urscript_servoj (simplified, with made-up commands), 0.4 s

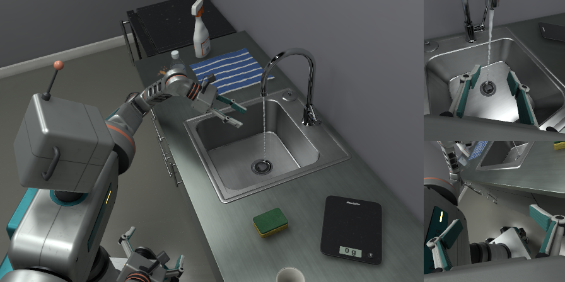R joints 68 44 -25 144 -97 85 6, 358 -62 1037, -5 87 -48, 85 -22 -49, 144. L joints 1 68 49 134 -135 92 -10, 546 494 1024, 83 -7 -56, -14 -99 -8, 63. Torso joints 166. Camera 684 -621 1994, -16 70 -69, 99 12 -11
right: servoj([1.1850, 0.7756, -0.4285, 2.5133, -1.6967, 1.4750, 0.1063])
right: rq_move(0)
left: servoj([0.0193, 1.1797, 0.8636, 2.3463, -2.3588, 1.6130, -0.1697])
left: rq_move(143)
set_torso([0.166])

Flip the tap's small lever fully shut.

right: servoj([1.1818, 0.7759, -0.4278, 2.5127, -1.6954, 1.4739, 0.1040])
left: servoj([0.1732, 1.4569, 0.4044, 2.2750, -2.4161, 1.2914, 0.2892])
left: rq_move(250)
